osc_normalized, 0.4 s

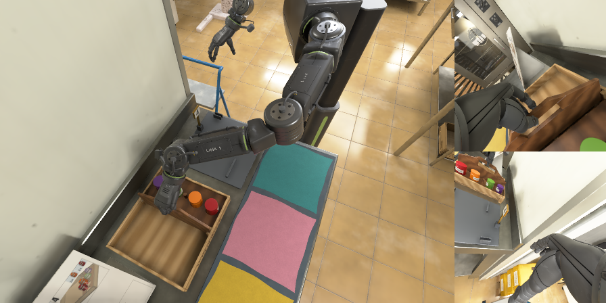R 378 -30 222, 0 0 -100, 92 39 0, 81, tips 13 -10 103, 18 89 104, 3 90 105, -11 90 102, -24 88 86. L 583 582 139, 5 3 -100, -49 -87 -5, 2, tips 10 -30 104, 21 -45 105, 1 -45 104, -8 -36 47, -19 -35 42. Base. Camera 381 839 857, 0 -53 -85, -100 5 -3

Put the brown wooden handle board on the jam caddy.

[-0.001, -0.004, 0.000, 0.000, 0.000, 0.000, -1.00, 0.000, 0.000, 0.000, 0.000, 0.000, 0.000, 0.000, 0.000, 0.000, 0.000, 0.000, 0.000, 0.000, 0.000, 0.000, 0.004, -0.002, -0.028, 0.000, 0.000, 0.000, 1.00, 0.000, 0.000, 0.000, -0.004, 0.016, -0.007, 0.000, 0.000, 0.000, 0.000, 0.000, 0.000, 0.000, 0.000, 0.000, 0.000, 0.000, 0.000]
